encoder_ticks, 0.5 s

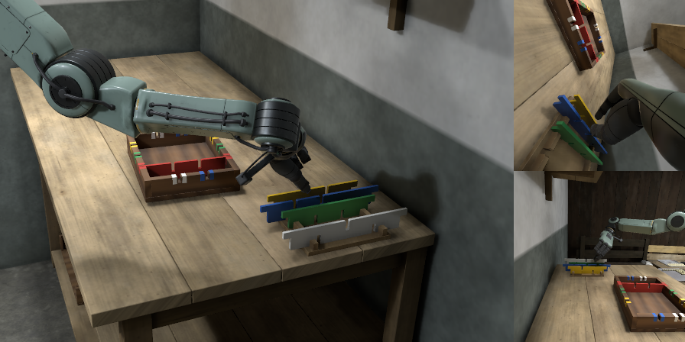R joints 29 41 50 53 -89 -134, 740 -159 88, 56 11 -82, -8 99 8, 3, tips 19 40 148, 21 73 150, 8 52 89, -14 48 80. Torso joints 681. Base. Camera 330 -1229 662, 26 86 -44, 96 -27 3
2377,2511,2613,2650,1036,520,3,19,40,148,21,73,150,8,52,89,-14,48,80,681,0,0,2048

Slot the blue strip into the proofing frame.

2378,2530,2511,2653,1086,454,3,19,40,148,21,73,150,8,52,89,-14,49,79,681,0,0,2048
